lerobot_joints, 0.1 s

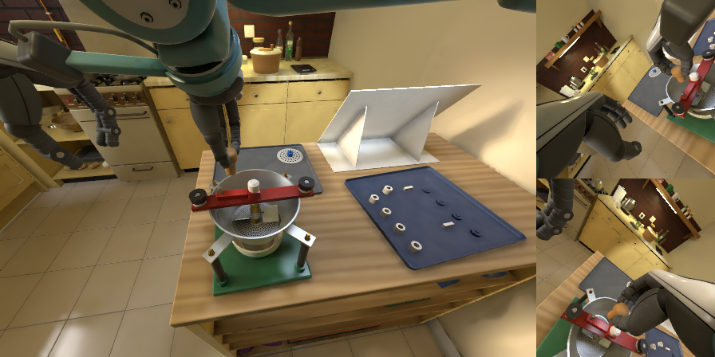R joints 140 1 -90 97 93 -91 95, 421 74 1131, -1 -3 -100, 100 0 -1, 19, tips 15 30 124, 24 64 125, 6 64 125. L joints 151 68 -92 131 103 -90 57, 383 244 1163, 0 0 -100, -99 14 0, 36, tips 15 -21 124, 24 -72 125, 7 -72 125. Torso joints 240. Base. Camera 179 3 1300, 74 2 -67, 3 -100 0
{"right_j1.pos": 139.9, "right_j2.pos": 0.6, "right_j3.pos": -90.0, "right_j4.pos": 96.8, "right_j5.pos": 93.0, "right_j6.pos": -91.1, "right_j7.pos": 95.1, "right_grip.pos": 20, "right_thumb_x.pos": 15.1, "right_thumb_y.pos": 30.0, "right_thumb_z.pos": 124.0, "right_index_x.pos": 24.0, "right_index_y.pos": 64.1, "right_index_z.pos": 125.1, "right_middle_x.pos": 5.6, "right_middle_y.pos": 64.2, "right_middle_z.pos": 125.4, "left_j1.pos": 150.9, "left_j2.pos": 67.7, "left_j3.pos": -92.1, "left_j4.pos": 130.6, "left_j5.pos": 102.8, "left_j6.pos": -90.0, "left_j7.pos": 57.0, "left_grip.pos": 37, "left_thumb_x.pos": 15.5, "left_thumb_y.pos": -21.4, "left_thumb_z.pos": 124.1, "left_index_x.pos": 23.7, "left_index_y.pos": -71.8, "left_index_z.pos": 125.1, "left_middle_x.pos": 6.5, "left_middle_y.pos": -72.0, "left_middle_z.pos": 125.2, "t1.pos": 240.1, "forward.pos": 0.0, "left.pos": 0.0, "turn_left.pos": 0.0}

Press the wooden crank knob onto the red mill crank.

{"right_j1.pos": 140.0, "right_j2.pos": -3.7, "right_j3.pos": -90.3, "right_j4.pos": 95.3, "right_j5.pos": 92.8, "right_j6.pos": -90.5, "right_j7.pos": 97.7, "right_grip.pos": 5, "right_thumb_x.pos": 16.2, "right_thumb_y.pos": 46.8, "right_thumb_z.pos": 119.0, "right_index_x.pos": 22.8, "right_index_y.pos": 56.4, "right_index_z.pos": 123.0, "right_middle_x.pos": 5.4, "right_middle_y.pos": 55.4, "right_middle_z.pos": 122.2, "left_j1.pos": 151.1, "left_j2.pos": 67.6, "left_j3.pos": -91.9, "left_j4.pos": 130.4, "left_j5.pos": 103.0, "left_j6.pos": -90.2, "left_j7.pos": 57.0, "left_grip.pos": 37, "left_thumb_x.pos": 15.9, "left_thumb_y.pos": -21.4, "left_thumb_z.pos": 124.1, "left_index_x.pos": 23.6, "left_index_y.pos": -71.9, "left_index_z.pos": 125.0, "left_middle_x.pos": 5.8, "left_middle_y.pos": -72.3, "left_middle_z.pos": 125.3, "t1.pos": 238.6, "forward.pos": 0.0, "left.pos": -0.2, "turn_left.pos": 0.0}
